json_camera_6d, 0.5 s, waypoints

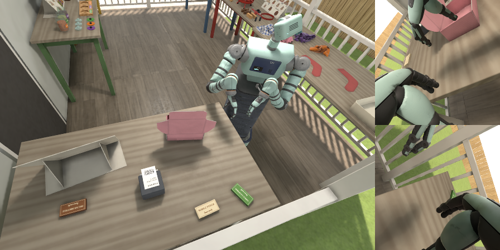R 266 -84 1203, -34 69 64, 50 71 -50, 79, tips 13 -6 105, 18 85 105, 4 85 105. L 437 -95 1250, -5 63 78, 69 -54 48, 78, tips 13 6 105, 18 -85 106, 4 -85 106. Base. Camera 1839, 7 -61 -79
{"right": {"position": [0.266, -0.084, 1.203], "rotation": [0.797, -0.145, 0.586, 0.496, 0.711, -0.499], "gripper": 0.079, "thumb": [0.013, -0.006, 0.105], "index": [0.018, 0.085, 0.105], "middle": [0.004, 0.085, 0.105]}, "left": {"position": [0.437, -0.095, 1.250], "rotation": [-0.719, -0.564, 0.406, 0.693, -0.538, 0.480], "gripper": 0.078, "thumb": [0.013, 0.006, 0.105], "index": [0.018, -0.085, 0.106], "middle": [0.004, -0.085, 0.106]}, "base": [0.000, 0.000, 0.000]}

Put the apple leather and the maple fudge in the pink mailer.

{"right": {"position": [0.263, -0.085, 1.204], "rotation": [0.799, -0.147, 0.584, 0.496, 0.709, -0.501], "gripper": 0.079, "thumb": [0.013, -0.006, 0.105], "index": [0.018, 0.085, 0.105], "middle": [0.004, 0.086, 0.105]}, "left": {"position": [0.434, -0.097, 1.251], "rotation": [-0.719, -0.561, 0.409, 0.693, -0.539, 0.479], "gripper": 0.078, "thumb": [0.013, 0.006, 0.105], "index": [0.018, -0.085, 0.106], "middle": [0.004, -0.085, 0.106]}, "base": [0.020, 0.016, -0.005]}
